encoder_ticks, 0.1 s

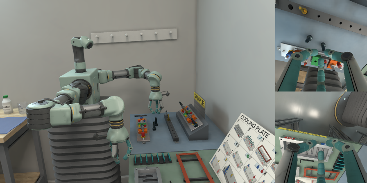R joints 72 101 -76 132 -122 103 108, 259 -462 985, 0 0 -100, 31 95 0, 30, tips 0 -22 147, 20 12 147, -20 12 147. L joints 90 31 -91 104 -125 108 -6, 481 119 979, 0 0 -100, 71 -70 0, 20, tips 0 19 146, 15 -9 146, -16 -9 146. Torso joints 401. Base. Camera 347 -1332 1502, 1 97 -25, 100 -2 -6
2871,3197,1185,3554,659,3217,3274,30,0,-22,147,20,12,147,-20,12,147,3067,2400,1015,3232,625,3274,1983,20,0,19,146,15,-9,146,-16,-9,146,401,0,0,2048

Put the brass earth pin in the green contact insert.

2874,3198,1191,3553,661,3225,3270,30,0,-22,147,20,12,147,-19,12,147,3066,2426,1006,3085,629,3260,1920,21,0,19,146,16,-9,147,-16,-9,146,398,0,0,2048
